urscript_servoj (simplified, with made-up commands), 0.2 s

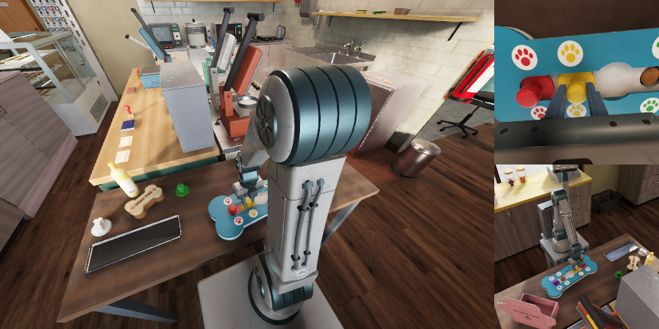R joints 8 5 1 141 0 34 -13, 356 -37 55, 0 0 -100, 11 -99 0, 29. Torso joints 586. Base. Camera -1 118 638, 66 -28 -69, -39 -92 0
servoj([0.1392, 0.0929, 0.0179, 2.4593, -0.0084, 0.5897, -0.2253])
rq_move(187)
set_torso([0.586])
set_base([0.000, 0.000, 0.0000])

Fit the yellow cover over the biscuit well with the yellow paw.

servoj([0.1303, 0.0911, 0.0242, 2.4619, -0.0095, 0.5889, -0.2093])
rq_move(141)
set_base([0.000, 0.000, -0.0001])
